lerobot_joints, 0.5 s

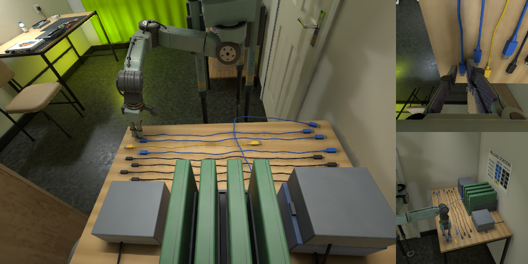R joints 108 103 -89 110 88 -90 99, 504 -430 37, -4 -25 -97, 99 -12 -1, 21. Torso joints 588. Camera 1054 -142 592, -67 -5 -74, 5 99 -11
{"j1.pos": 107.9, "j2.pos": 102.6, "j3.pos": -88.7, "j4.pos": 109.8, "j5.pos": 87.8, "j6.pos": -89.6, "j7.pos": 99.1, "grip.pos": 17, "t1.pos": 588.4}

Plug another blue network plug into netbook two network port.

{"j1.pos": 107.9, "j2.pos": 101.5, "j3.pos": -89.8, "j4.pos": 110.3, "j5.pos": 86.3, "j6.pos": -88.9, "j7.pos": 99.6, "grip.pos": 17, "t1.pos": 588.4}
